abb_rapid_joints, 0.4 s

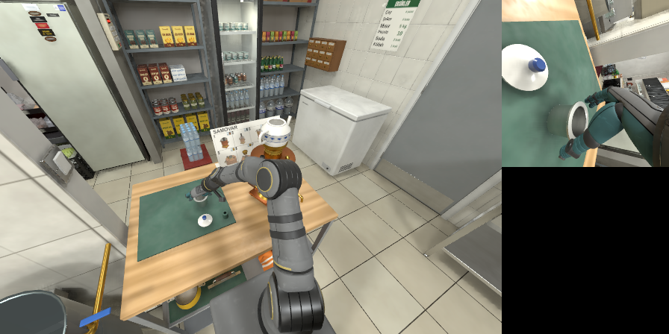R joints 21 42 33 96 38 20 -126, 583 127 925, 46 -7 -89, 15 99 0, 81, tips 13 -8 103, 18 87 105, 4 87 105. Torso joints 579. Base. Camera 17 124 1559, 68 -31 -66, -42 -91 0
MoveAbsJ [21.4,42.3,32.9,96.3,38.2,20.1,-125.9], vmax, fine, tool0;
g_MoveTo 80.6;
Set_thumb [13.1,-8.5,103.4];
Set_index [18.3,87.3,104.9];
Set_middle [3.8,87.0,105.2];
Set_torso [578.6];
Set_base [0.0,0.0,0.0];

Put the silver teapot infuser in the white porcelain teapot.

MoveAbsJ [22.2,44.8,33.9,96.2,38.2,18.4,-127.8], vmax, fine, tool0;
Set_thumb [13.2,-8.6,103.4];
Set_index [18.2,86.5,105.0];
Set_middle [3.8,86.4,105.1];
Set_base [0.0,0.1,0.0];
